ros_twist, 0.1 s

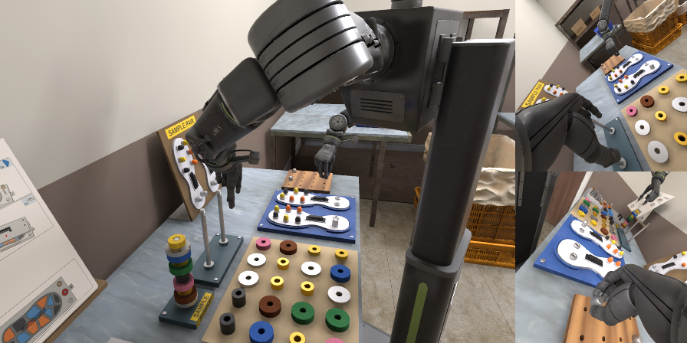R 330 -219 70, 0 0 -100, -1 100 0, 12, tips 13 27 104, 20 51 105, 5 51 105, -8 33 51, -18 33 45. L 263 341 238, 0 0 -100, -54 84 0, 38, tips 13 -5 104, 12 -73 105, 5 -36 63, -9 -33 55, -18 -33 50. Base. Camera -195 779 572, 61 -69 -40, -76 -65 -3

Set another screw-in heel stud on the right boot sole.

right_twist: {linear: {x: -0.110, y: 0.143, z: 0.011}, angular: {x: 0.00, y: -0.02, z: 1.44}}
right_gripper: {position: 0.000}
right_thumb: {thumb_x: 0.000, thumb_y: 0.000, thumb_z: 0.000}
right_index: {index_x: 0.000, index_y: 0.000, index_z: 0.000}
right_middle: {middle_x: 0.000, middle_y: 0.000, middle_z: 0.000}
right_ring: {ring_x: 0.000, ring_y: 0.000, ring_z: 0.000}
right_little: {little_x: 0.000, little_y: 0.000, little_z: 0.000}
left_twist: {linear: {x: 0.000, y: 0.000, z: 0.000}, angular: {x: 0.00, y: 0.00, z: 0.00}}
left_gripper: {position: 0.037}
left_thumb: {thumb_x: 0.000, thumb_y: 0.000, thumb_z: 0.000}
left_index: {index_x: 0.000, index_y: 0.000, index_z: 0.000}
left_middle: {middle_x: 0.000, middle_y: 0.000, middle_z: 0.000}
left_ring: {ring_x: 0.000, ring_y: 0.000, ring_z: 0.000}
left_little: {little_x: 0.000, little_y: 0.000, little_z: 0.000}
cmd_vel: {linear: {x: 0.000, y: 0.000}, angular: {z: 0.00}}
